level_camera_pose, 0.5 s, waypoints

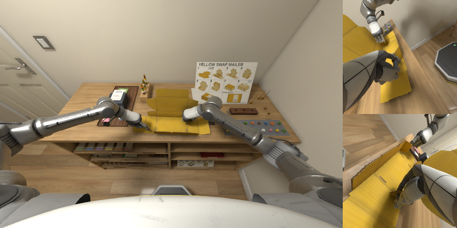R 108 639 437, -1 96 27, -100 0 -2, 0, tips 17 34 121, 21 48 120, 7 48 68, -11 47 60. L -215 625 375, 0 100 0, -100 0 -8, 0, tips 27 -86 102, 32 -118 131, 5 -44 71, -11 -40 63. Base. Head 0 52. Camera 667, 0 79 61, 100 0 0
R527660359499596527400500498000t500500500i500500500m500500500r500500500 L446656344500600500400500492000t500500500i500500500m500500500r500500500 B500500500 E500500

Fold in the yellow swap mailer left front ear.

R527661359499596527400500498000t502518495i503486490r500499500 L465656345500600500400500492000t500500501i499499500
